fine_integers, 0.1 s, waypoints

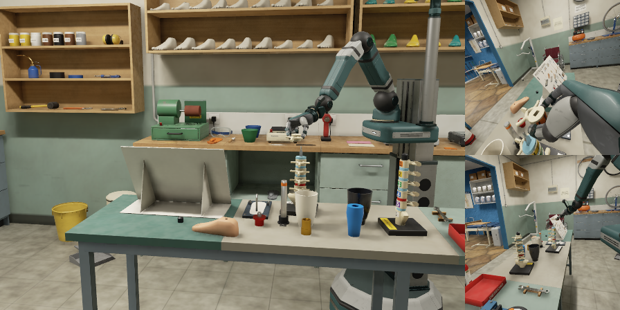R 601 362 300, 21 77 -60, 95 -30 -5, 21, tips 16 20 124, 15 69 126, 7 44 66. Base. Camera 1043 2078 546, -11 -98 -18, -99 11 0
60065,36213,30044,-19495,-13926,-9231,2105,1563,2040,12421,1521,6909,12574,655,4381,6593,0,0,0

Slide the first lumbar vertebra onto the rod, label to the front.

59340,38806,30044,-19489,-13921,-9304,678,1517,2628,12349,1609,6434,12395,652,4382,6583,4,0,2
